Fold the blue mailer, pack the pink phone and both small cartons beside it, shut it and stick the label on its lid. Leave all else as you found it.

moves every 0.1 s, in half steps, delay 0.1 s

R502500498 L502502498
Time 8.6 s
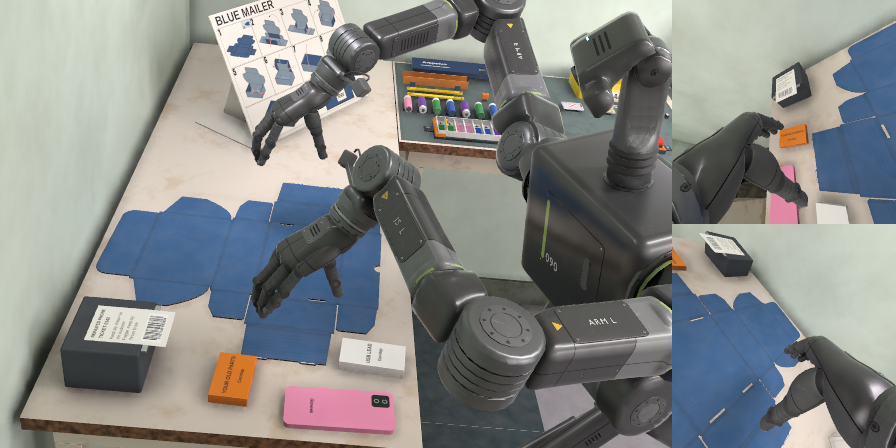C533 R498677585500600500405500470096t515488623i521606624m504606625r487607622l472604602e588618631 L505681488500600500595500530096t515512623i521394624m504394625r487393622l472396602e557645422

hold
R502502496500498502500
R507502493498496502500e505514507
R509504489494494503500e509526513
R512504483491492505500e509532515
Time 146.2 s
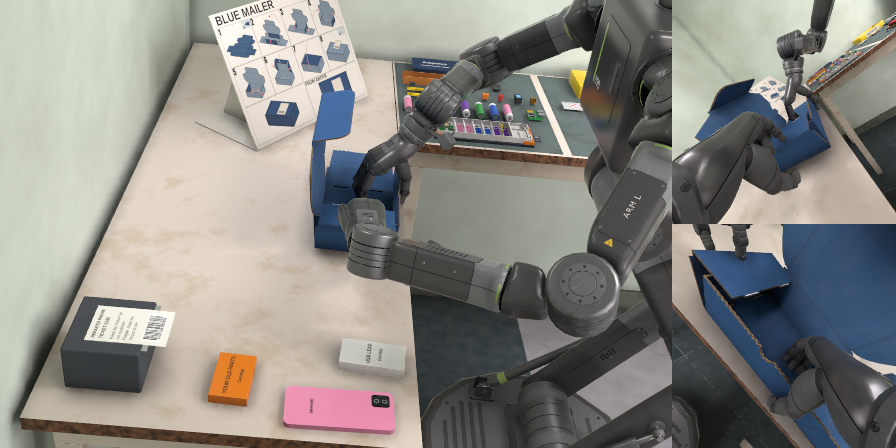C533 R546709604508600502404509474056t516513624i520589624m504580625r488579621l473581609e600663680 L533697551498585553502553415034t515487625i515419626m506456574r490460566l479461559e599662473

L501518512490500497500i501515498
L500518518
L500520520488502499500i501510499
L502520522488502499500
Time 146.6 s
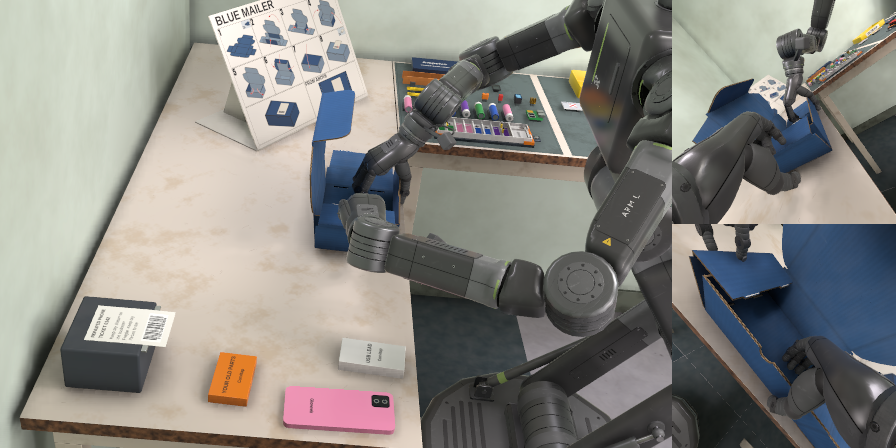C533 R546709604508600502404509474056t516513624i520588624m504580625r488579621l473581609e600663680 L533696553498585552503552415031t515487625i515425625m506456574r490460566l479461559e599661473

L502522522488502499500i501507500
L502522522488502499500i501506500
L500522520486502499500i501505500
L500522520486504499500i501505500
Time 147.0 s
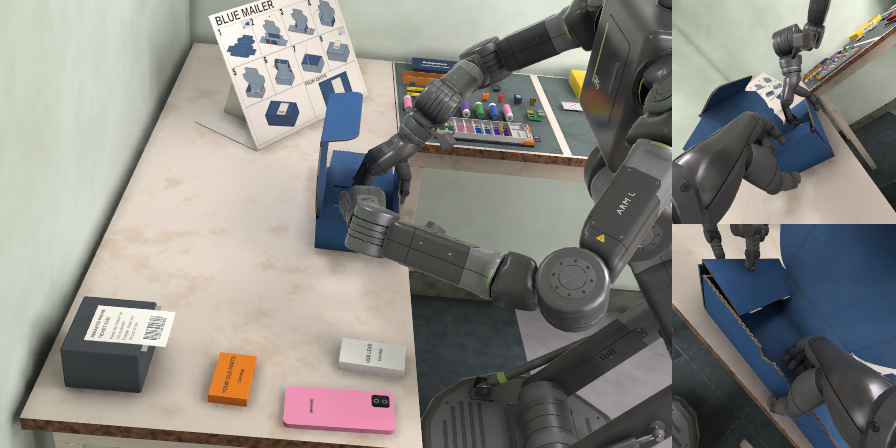C533 R546709604508600502404509474056t516513624i520588624m504580625r488579621l473581609e600663680 L534696558498588548501548412032t515487625i515424625m506456574r490460566l479461559e596661475

L500522522484504498500i501504500
L500524522482504498500i501503500
L500522520482504498500
L500520518482504498500i500502501
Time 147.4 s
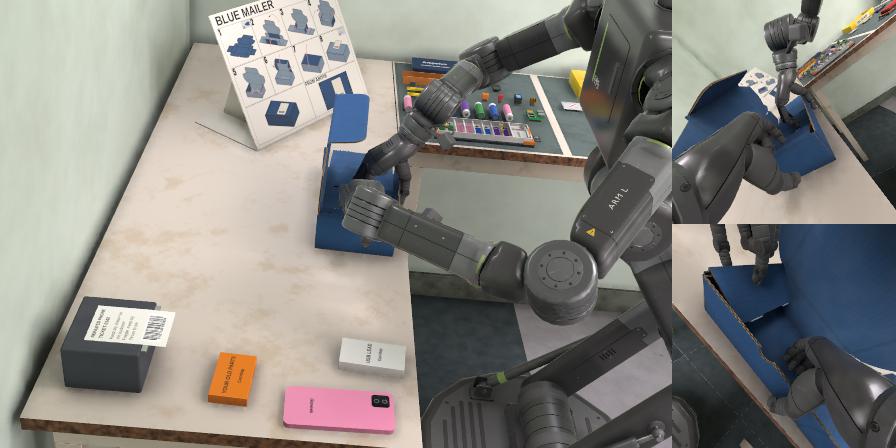C533 R546709604508600502404509474056t516513624i520588624m504580625r488579621l473581609e600663680 L534697562500592540499540408032t515487625i515424625m506456574r490460566l479461559e593660477

L501518510i500501501
Li500500501
hold
Li500499500
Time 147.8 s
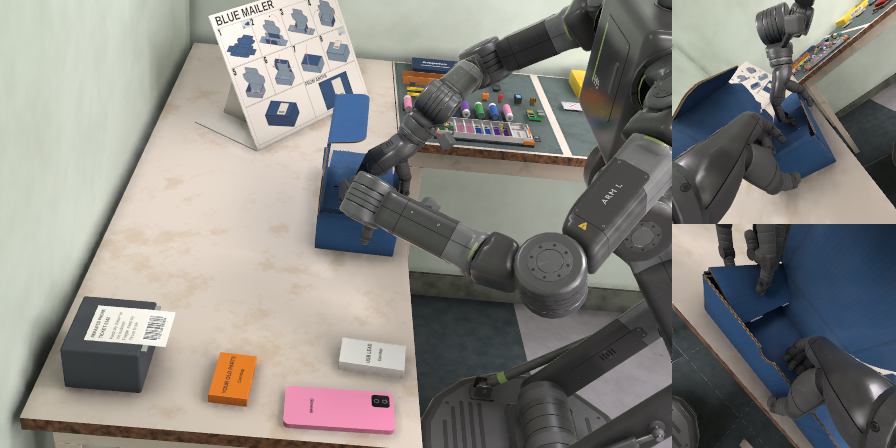C533 R545709604508600502404509474056t516513624i520588624m504580625r488579621l473581609e600663680 L534698565500594534498534406033t515487625i515423626m506456574r490460566l479461559e590659479

L500514500
L500504504i500499500
L499496510500500498500
L500496516502502500500
L500500520502504500500
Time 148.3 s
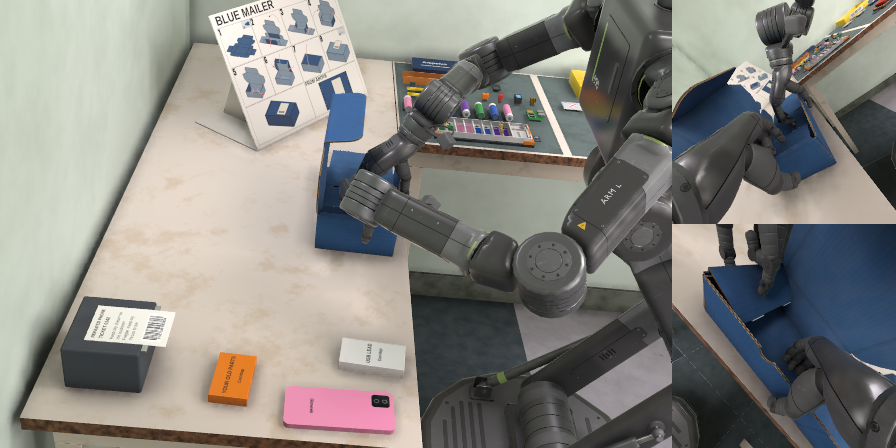C533 R545709604508600502404509474055t516513624i520588624m504580625r488579621l473581609e600663680 L534697566501594534498534406033t515487625i515421626m506456574r490460566l479461559e590659480

L499502514i501499500
L497504506
hold
hold
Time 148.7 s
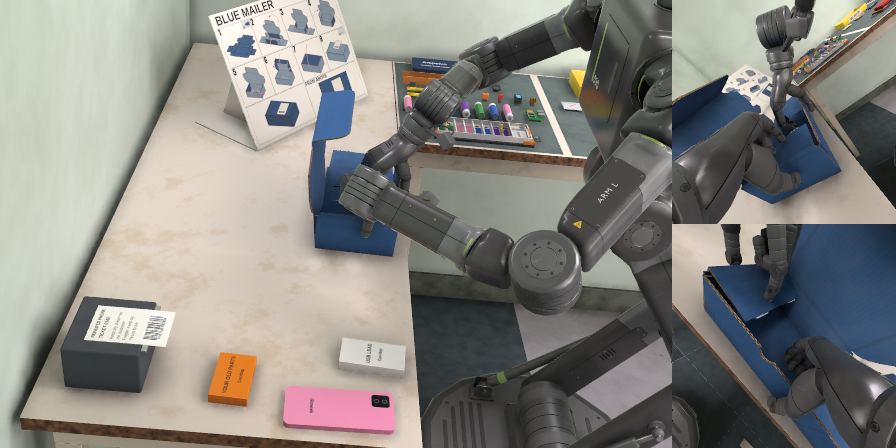C533 R545709604508600502404509474055t516513624i520588624m504580625r488579621l473581609e600663680 L534697568501594535496535406034t515487625i516420626m506456574r490460566l479461559e589659481

hold
L498504500i500499500
Li499499500
L498506498
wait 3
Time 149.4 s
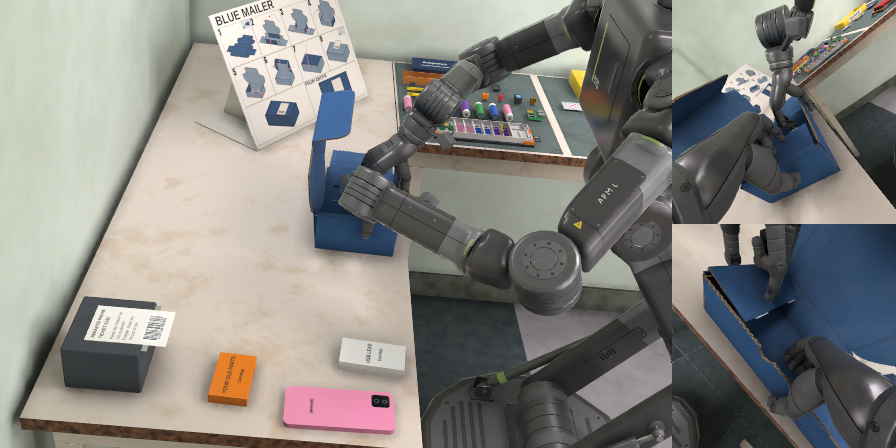C533 R545709604508600502404509474055t516513624i520588624m504580625r488579621l473581609e600663680 L534697568501594535496535406035t515487625i515419626m506456574r490460566l479461559e589659481

L498506500494500499500t500495500
L496510500488500501500
L496510500486500501500t500495500e486482501
L498510500486500501500t500496500
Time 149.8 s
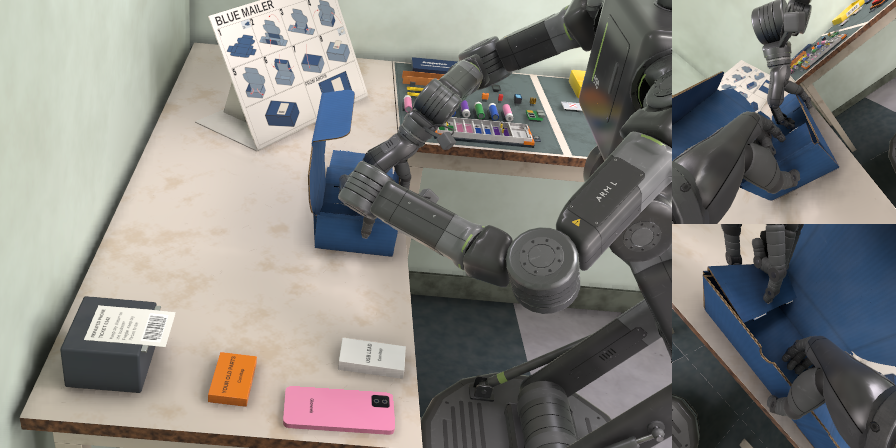C533 R545709604508600502404509474055t516513624i520588624m504580625r488579621l473581609e600663680 L534698568501596529496529405031t515483625i515419626m506456574r490460566l479461559e588658481

L498508500484500500500t500496500
L498510500484500500500t499496500
L498510500484500500500t499496500
L498510498484500500500t499496500
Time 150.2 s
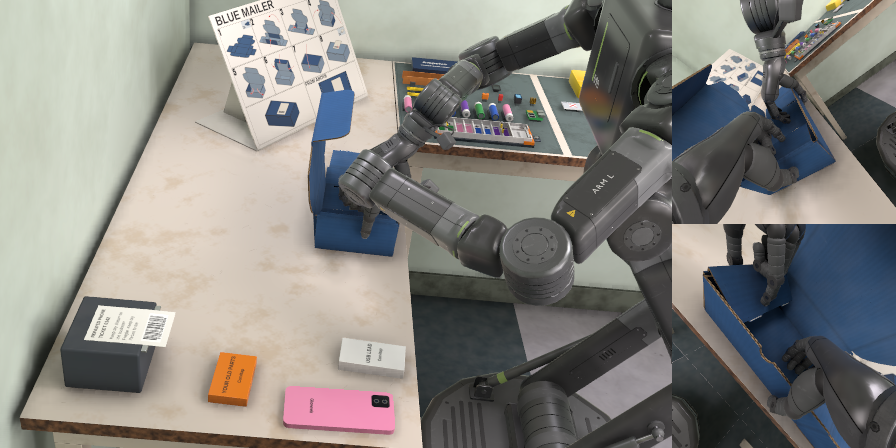C533 R545709604508600502404509474055t516513624i520588624m504580625r488579621l473581609e600663680 L534699567501598519496519402027t515479625i515419626m506456574r490460566l479461559e585655482

L498508500484500500500t500496500
L498510498484500500500t500495500
L496510498486500501500t500495500
L496510496488500501500t501496499i501505500
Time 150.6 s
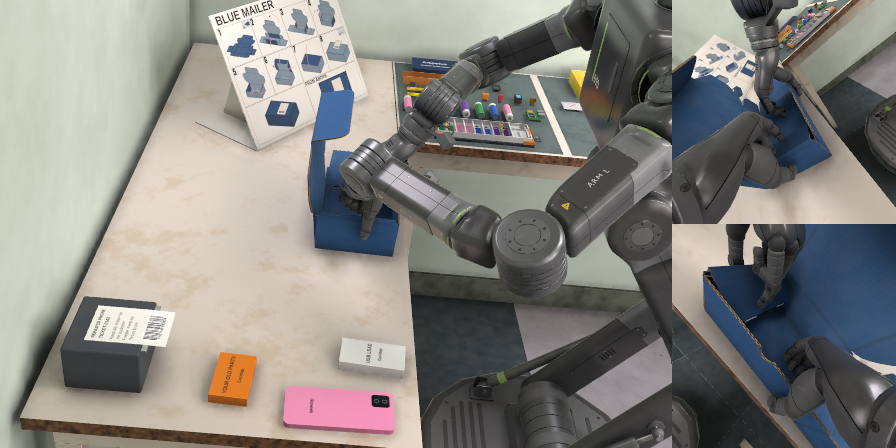C533 R545709604508600502404509474055t516513624i520588624m504580625r488579621l473581609e600663680 L534700566500600507496507400022t515474625i515419626m506456574r490460566l479461559e582653483

L497510494488500501500t501495498i501508499m500500498r500500498l500500498
L497510494490500499500t501494498i501509499m500500497r500500497
L497510492492500499500t500495499m500500497l500500498
L497510488492500499500m500500497r500500497l500499498
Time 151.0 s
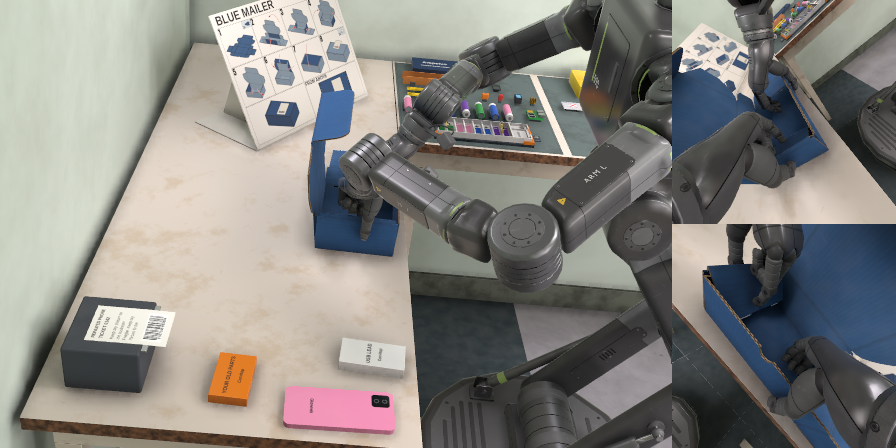C533 R545709604508600502404508474055t516513624i520588624m504580625r488579621l473581609e600663680 L534701565500600500495500400016t516470623i515422625m506456572r490460564l479461558e581652485

L497510488r500499498
Li500507500
L497510490t500499500
hold
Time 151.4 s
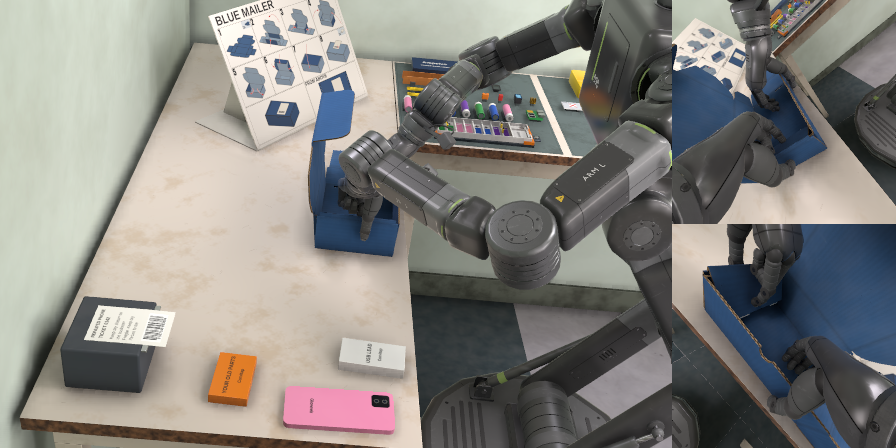C533 R545709604508600502404508474055t516513624i520588624m504580625r488579621l473581609e600663680 L534702565500600497495497400015t515468623i515422625m506454571r490459562l478460556e580651485

hold
hold
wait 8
L497504490500498500500
L499500492502498500500
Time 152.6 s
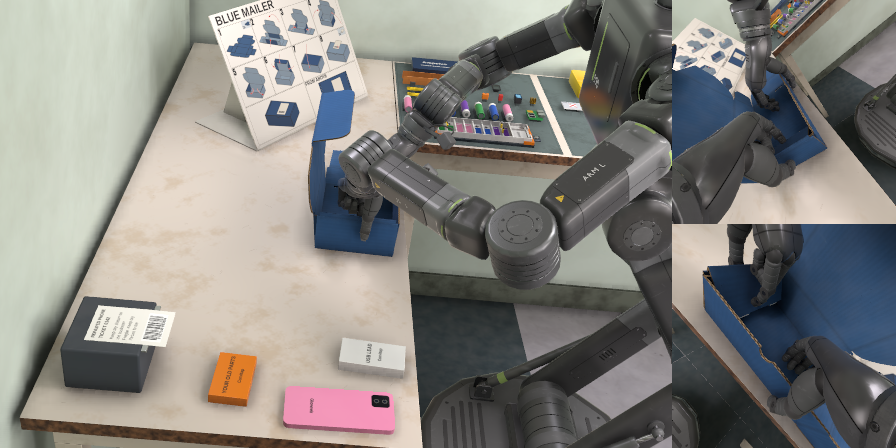C533 R545709604508600502404508474055t516513624i520588624m504580625r488579621l473581609e600663680 L534702565500600497495497400015t515469624i515423626m506454570r490459562l478460556e580651485

L499498494i501507499
L496496496504498498500t500496499i501508499
L496494498
L498494500504500500500
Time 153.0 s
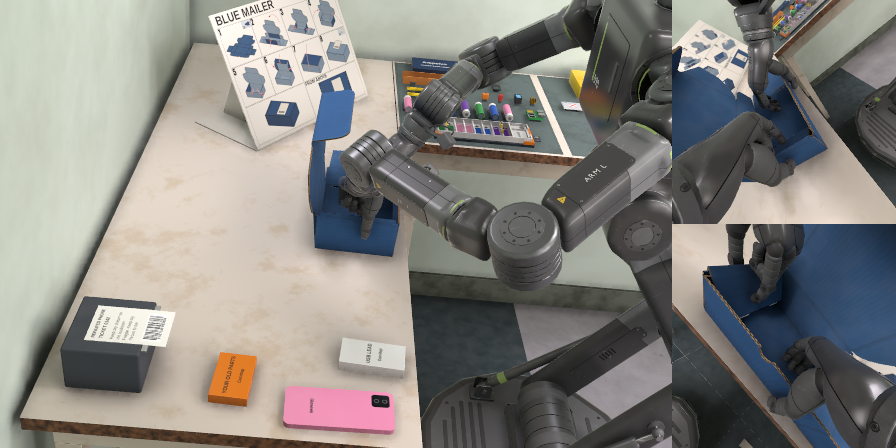C533 R545709604508600502404509474055t516513624i520588624m504579625r488579621l473581609e600663680 L534700565500600498496498400012t515467623i515424625m506456569r490459562l478460556e580651484

Li500506499
L498500500t500496499i500506499
Lt501494499i501507499
Lt501492498i501508499m500500499r500500499l500500499
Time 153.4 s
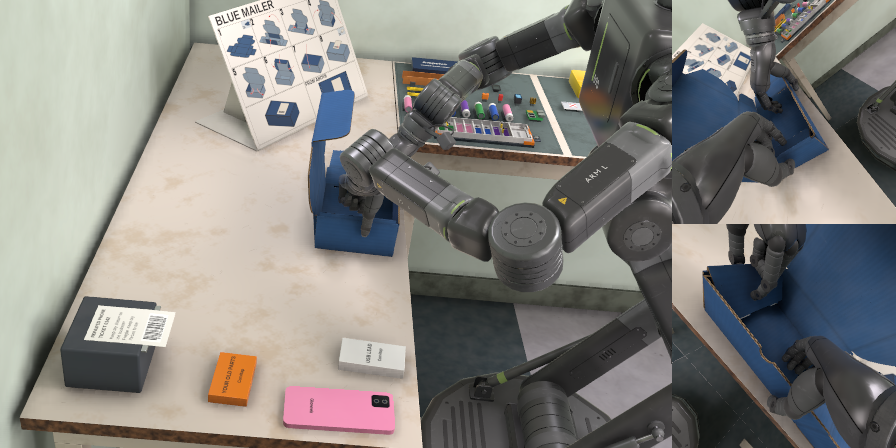C533 R545709604508600502404509474055t516513624i520588624m504579625r488579621l473581609e600663680 L534699565500600500496500400011t515467623i515427625m506456569r490459562l478460556e581651484

Lt501491498i501509499
Lt501490497i501509498m500500498r500500498l500500499
L500502502t501488496i501510498r500499498l501500499
L500500502t501487496i501510498m500500498l501500499
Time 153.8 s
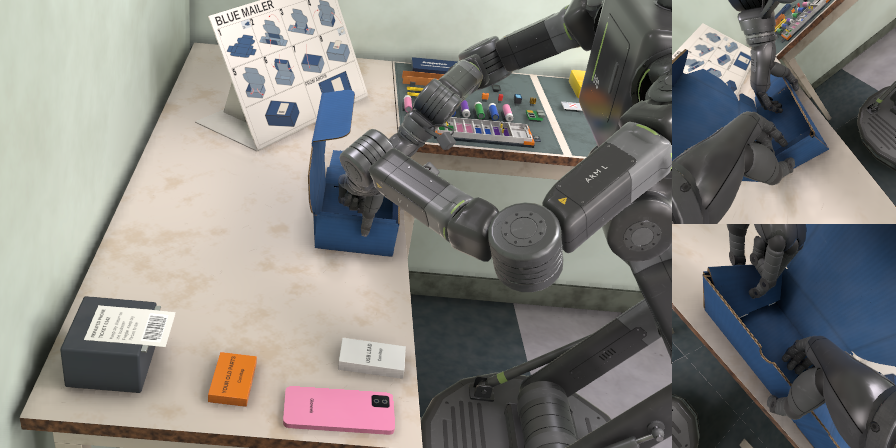C533 R545709604508600502404509474055t516513624i520588624m504579625r488579621l473581609e600663680 L534699565500600500496500400007t516465623i516431625m506456568r490459560l478460555e581651484

Lt501486496i501511498l500499499
Lt501484495i501512498r500500499l500499499
Lt502483494i502513497m500500499r500500498l500499499
Lt502481493i502515496m500500498l500500499
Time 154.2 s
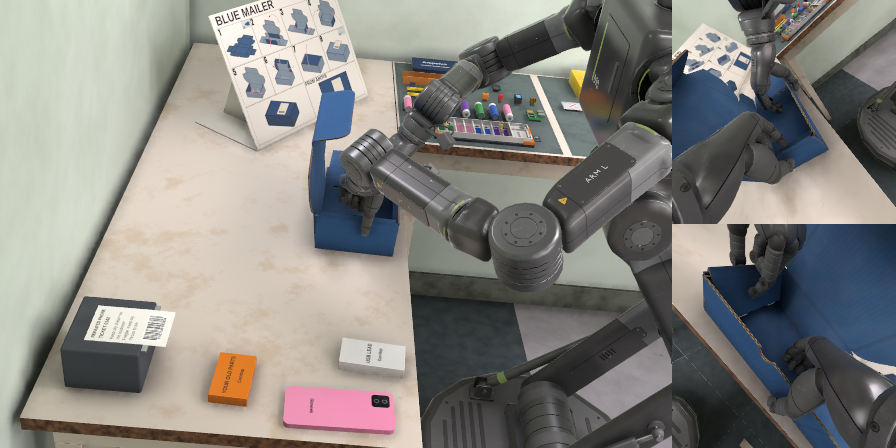C533 R545709604508600502404509474055t516513624i520588624m504579625r488579621l473581609e600663680 L534699565500600500496500400006t515464624i516432625m506456566r490458559l478459554e581651484

Lt502479492i502516495r499499498l500500499
Lt503478492i502517495l500500499
Lt503477491i502518495m500499499l500500499
Lm500499499r500499499
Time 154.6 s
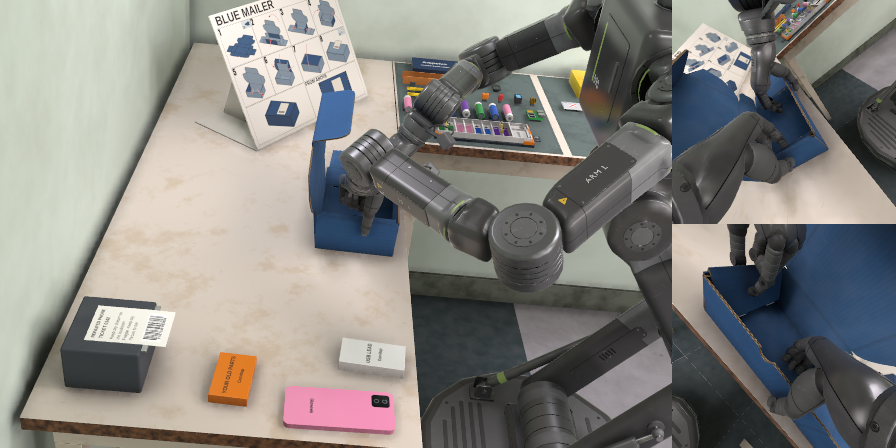C533 R545709604508600502404509474055t516513624i520588624m504579625r488579621l473581609e600663680 L534699565500600500496500400004t515464624i516433625m506456564r490458557l478459552e581651484

Lm500499499l500499499
Lm500500499
hold
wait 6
L498502502510500499500t503479492i502517495
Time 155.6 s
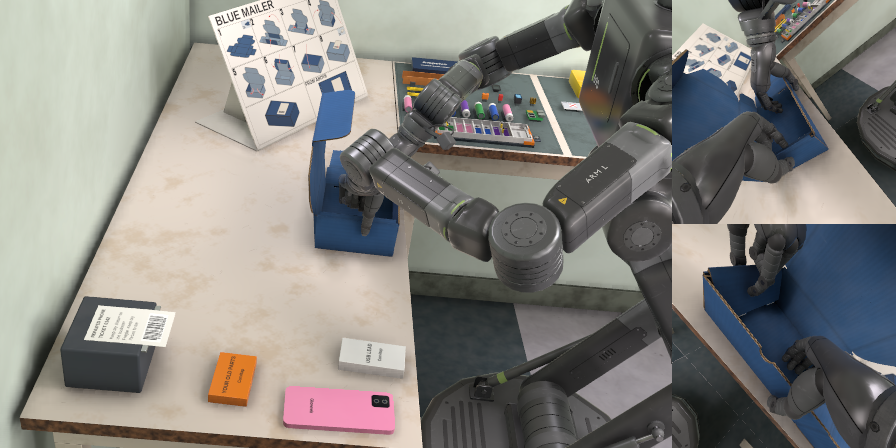C533 R545709604508600502404509474055t516513624i520588624m504579625r488579621l473581609e600663680 L534699565500600500496500400005t515463624i516433625m506455563r490457556l478458551e581651484

L498502500522500498500
L498502498532500499500t502480492i502515495
L498504498536500498500
L498504498534500497500i502513496
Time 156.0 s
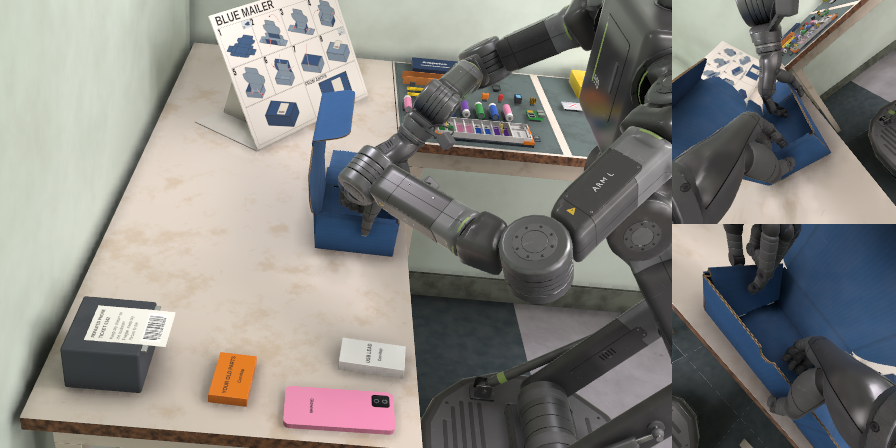C533 R545709604508600502404509474055t516513624i520588624m504579625r488579621l473581609e600663680 L534699564500599517496517401004t516464624i516435625m506455563r490457556l478458551e584654481

L498506498530500499500
L500512502520500500500i501512496
L500520504t502482493
L499526506i502513496
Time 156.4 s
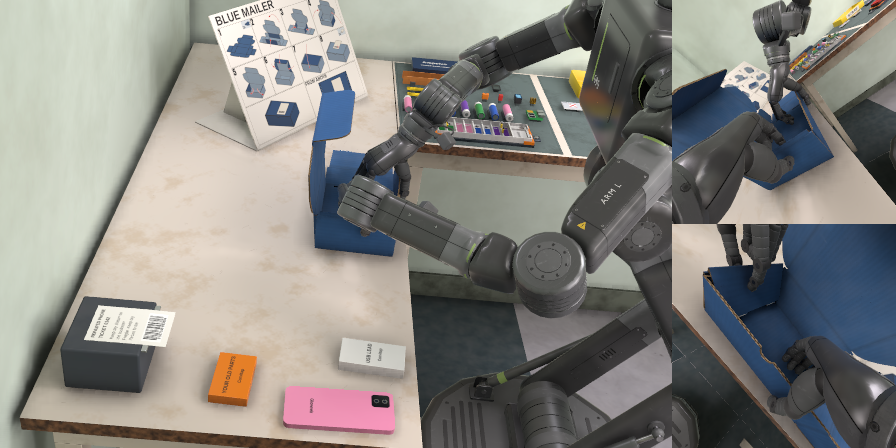C533 R545709604508600502404509474055t516513624i520588624m504579625r488579621l473581609e600663680 L534699564501594534496534406002t516462623i515434625m506455563r490457556l478458551e590658480

L499530508
L501528508t501485494i502516495
L501528508
hold
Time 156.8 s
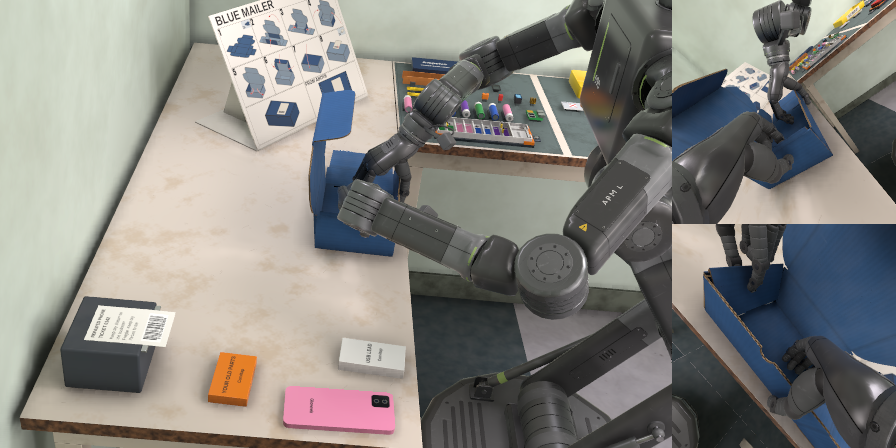C533 R545709604508600502404509474055t516513624i519588624m504580625r488579621l473581609e600663680 L533700563500594535496535406001t516460622i515433625m506455563r490457556l478458551e590659480

hold
L499526510494500497500t502482494i503519494
L499526510490500497500t503476489i505526490e491496505
L501528510486500499500t503475489i505527490e490492503
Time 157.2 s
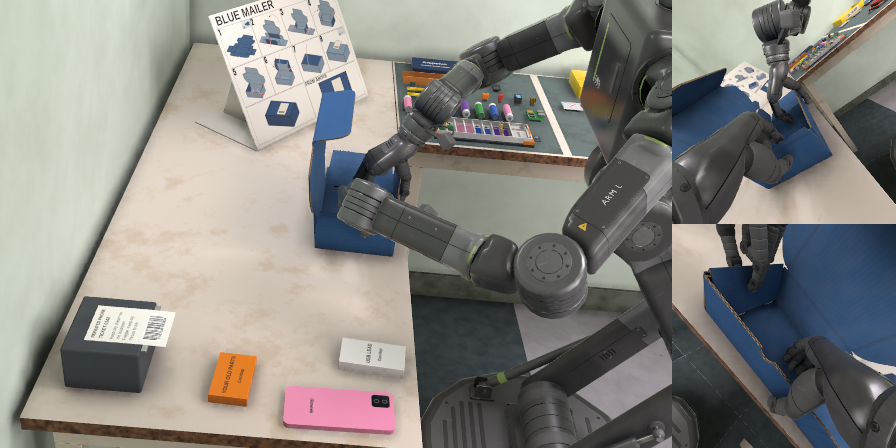C533 R545709604508600502404509474055t516513624i519588624m504580625r488579621l473581609e600663680 L533700563501594533496533406001t516460622i515434624m506455563r490457556l478458551e590659480

L501528510484500498500t503475488i504527489
L503528510484502498500
L505530511484502498500
L507530511486502499500
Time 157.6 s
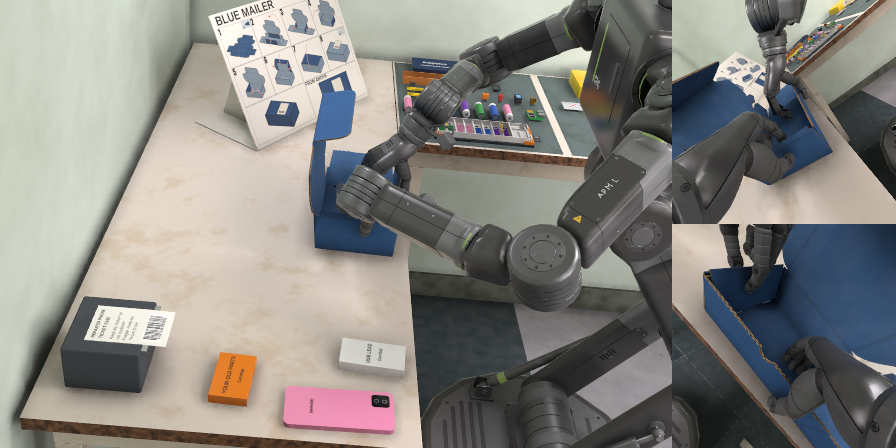C533 R545709604508600502404509474055t516513624i519588624m504580625r488579621l473581609e600663680 L533700563500597524496524403000t519459622i521435624m506455563r490457556l478458551e587656480

L507530511488502499500
hold
hold
L507526509494502497500
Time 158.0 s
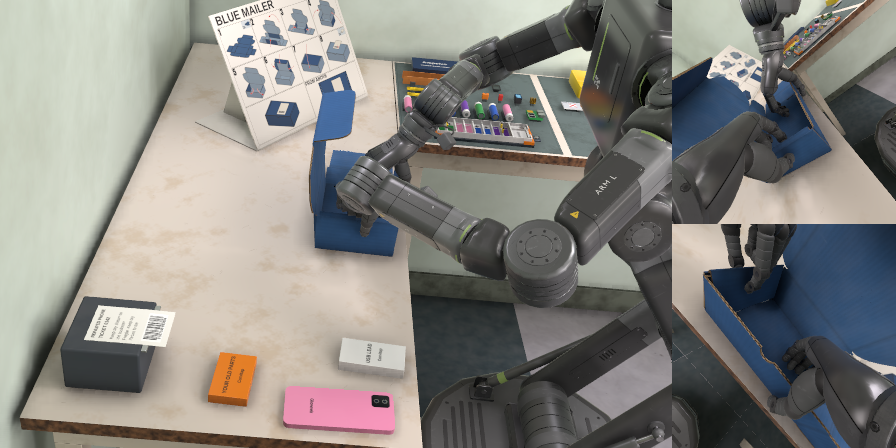C533 R545709604508600502404509474055t516513624i519588624m504580625r488579621l473581609e600663680 L533700563500598519497519402000t519459622i521436624m506455563r490457556l478458551e586655481

L507522509490502499500
L505516509488502499500
L505512509488502499500
L505508507490502499500
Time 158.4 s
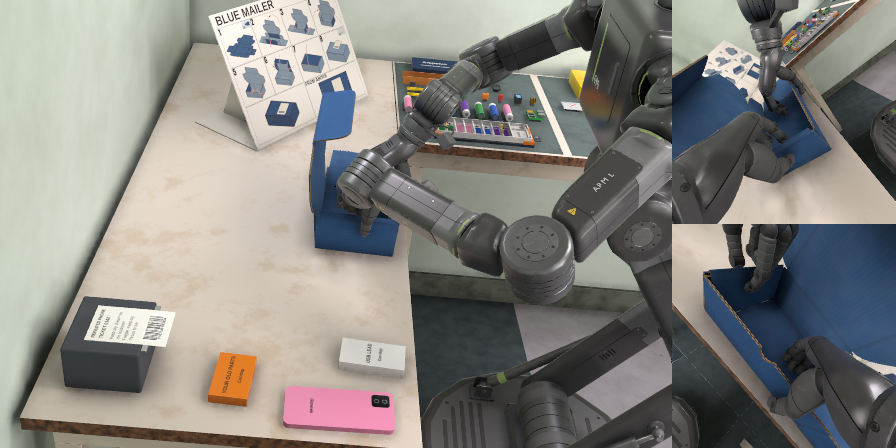C533 R545709604508600502404509474055t516513624i519588624m504579625r488579621l473581609e600663680 L533700564500599513497513401000t518460622i521437624m506455563r490457556l478458551e584653481

L505504507490502499500
L505502507490502499500
L505498507492502499500
Lt501473487i499523491
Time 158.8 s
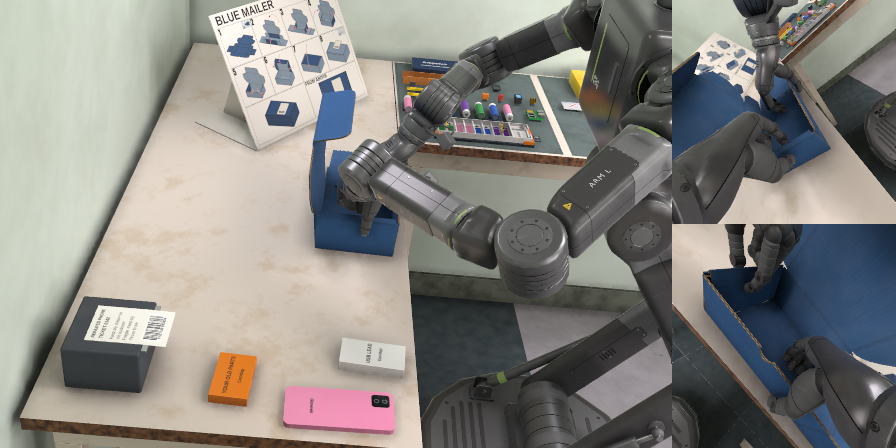C533 R545709604508600502404509474055t516513624i520587624m504579625r488579621l473581609e600663680 L533699564499600506496506400000t518461623i521437624m506455563r490457556l478458551e583652482

hold
hold
hold
hold
L500500502508500499500t501485494i501512496
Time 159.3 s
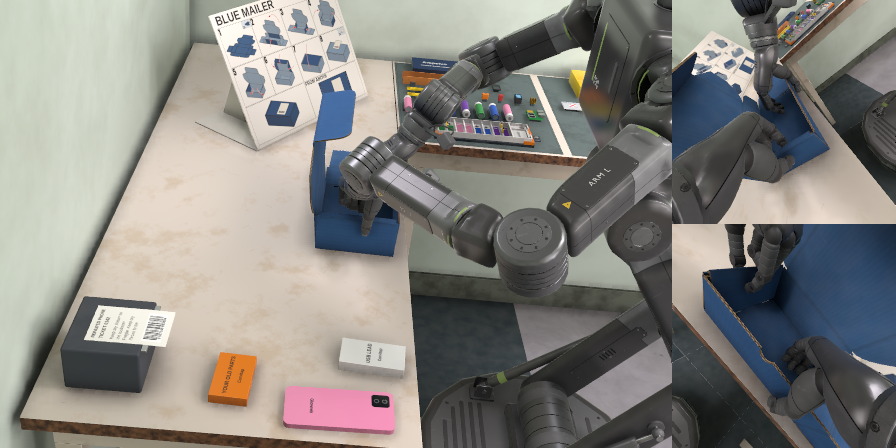C533 R545709604508600502404509474055t516513624i520587624m504579625r488579621l473581609e600663680 L533699564500600505496505400000t517461623i517438624m506455563r490457556l478458551e582651482

L500500502516500498500t501500500i501500500
L502502500524500498500t500501500i500499500
L502504500530500499500t500500499i500498500
L500506498530500497500t500499499i500499500
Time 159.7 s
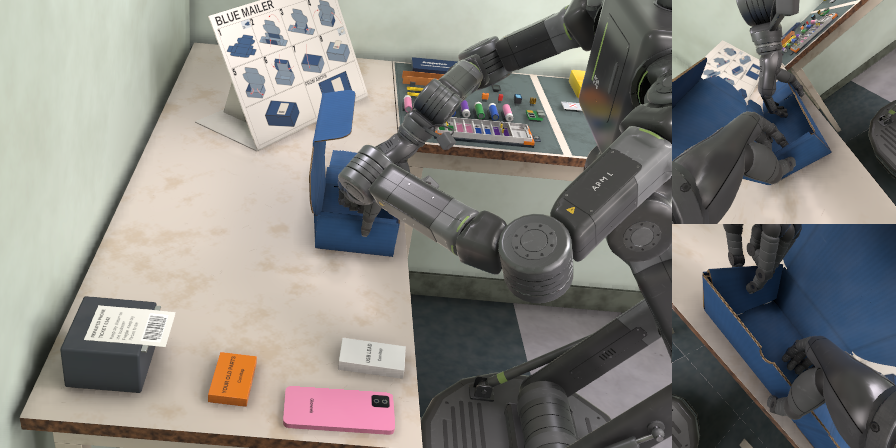C533 R545709604508600502404509474055t516513624i520587624m504579625r488579621l473581609e600663680 L534699564500599516496516401005t516465624i518436625m506455563r490457556l478458551e585654481

L500508498524500498500
L500514500516500500500
L500518500t501497499
L500522502t501496499
